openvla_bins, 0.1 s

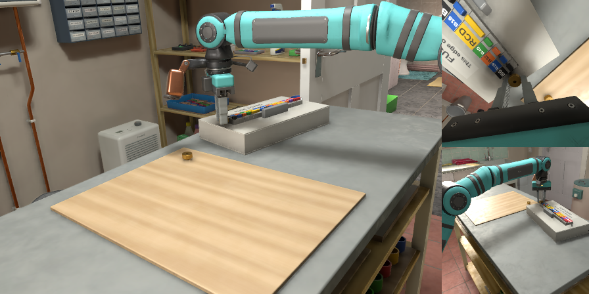R 3 -77 1052, 6 94 35, 25 32 -91, 24. Base. Camera 377, -6 -93 -35

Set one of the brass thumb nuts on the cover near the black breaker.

128 128 128 128 129 128 80 128 128 128
